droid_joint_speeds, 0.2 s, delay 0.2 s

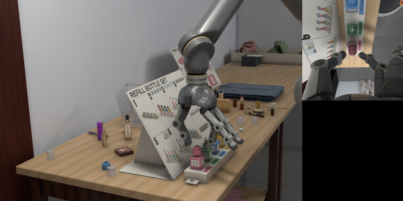R joints -43 39 18 96 -30 55 -124, 384 483 117, 0 0 -100, -100 7 0, 38, tips 0 -32 175, 30 121 161, 0 29 178, -30 124 157. Torso joints 749. Base. Camera -64 1630 543, 45 -86 -24, -89 -46 -3

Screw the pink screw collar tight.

[0.13, 0.11, 0.19, 0.01, -0.22, -0.04, -0.85, 0.81, 0.000, 0.011, 0.003, 0.000, 0.000, 0.000, 0.000, -0.013, 0.000, 0.000, 0.000, 0.000, 0.000, 0.000, 0.000, 0.00]
